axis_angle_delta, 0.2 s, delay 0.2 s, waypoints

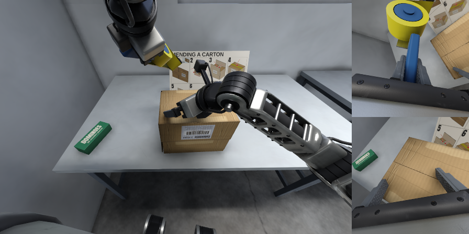R 442 55 209, 48 57 -67, 76 -65 0, 110. L 437 164 375, 65 33 -68, -37 -65 -66, 22. Base. Head 10 46. Camera 119 14 490, 69 12 -72, 18 -98 0

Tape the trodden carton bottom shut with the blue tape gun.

right position: 0.0 -0.1 -0.6; rotation: -0.91 0.34 0.24 1.2; gripper: 11.0
left position: 0.5 -5.8 4.9; rotation: 0.48 0.23 -0.85 24.3; gripper: 0.0
base: 0.0 0.0 0.0
head: 0.5 -0.3
